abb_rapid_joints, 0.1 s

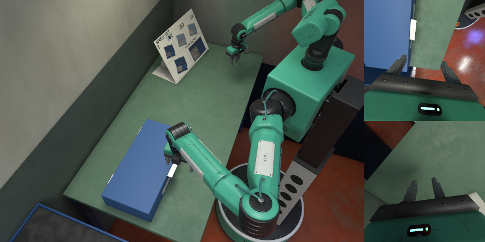R joints 102 49 -120 115 -91 68 -106, 510 -241 1020, 0 0 -100, 18 98 0, 38. L joints 70 120 -76 136 -86 80 -53, 254 520 1119, -1 0 -100, -94 -34 1, 90. Torso joints 762. Base. Camera -140 946 2135, 41 -46 -78, -75 -66 -1
T_ROB_R: MoveAbsJ [102.0,49.3,-119.9,115.1,-91.3,67.7,-105.6], vmax, fine, tool0;
T_ROB_R: g_MoveTo 38.1;
T_ROB_L: MoveAbsJ [69.6,120.4,-76.1,136.2,-85.7,80.3,-53.3], vmax, fine, tool0;
T_ROB_L: g_MoveTo 89.7;
Set_torso [761.6];
Set_base [0.0,0.0,0.0];

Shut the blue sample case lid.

Stop;
